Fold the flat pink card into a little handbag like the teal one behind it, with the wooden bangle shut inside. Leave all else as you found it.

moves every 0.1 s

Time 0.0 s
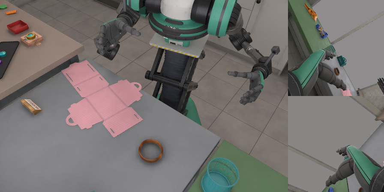C548 R481601400539486409408502461096t515488623i521606624m504606625r487607622l472604602e455677493 L587652404403487478479495598096t515512623i521394624m504394625r487393622l472396602e630681520

hold
R500496501 L500497500e496501499
R501489502e500490502 L500490501e491501498
R501481502499500500500e501481504 L500481501499500500500e488496497
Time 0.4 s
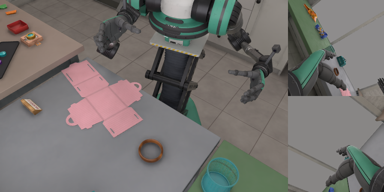C548 R481598401539486409408502461096t515488623i521606624m504606625r487607622l472604602e455675493 L587649404403487478479495598096t515512623i521394624m504394625r487393622l472396602e628681519

R501475502e502475504 L500475502e490491496
R500471501e502472502 L500471501e493487495
R500475500e502474503 L500475500e495486496
R500478499e501476505 L500478499e497484497
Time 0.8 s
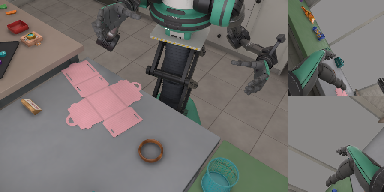C548 R482587401539485409408501461096t515488623i521606624m504606625r487607622l472604602e455664494 L587638404403487478479495598096t515512623i521394624m504394625r487393622l472396602e625677517

R500480499e501477506 L500480499e496484498
R499479500e501476505 L500479500e496483498
R499480500e501477505 L500480500e496483498
R499483499e501479506 L500482500e495484498
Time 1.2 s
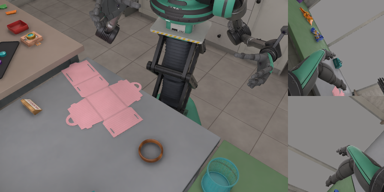C548 R481578401539485409408502461096t515488623i521606624m504606625r487607622l472604602e456654496 L587629404403487478479495598096t515512623i521394624m504394625r487393622l472396602e624670516

R499489498501500500500e501482509 L499488499501500500500e492485500
Re500490507 Le492492500
hold
R500503499
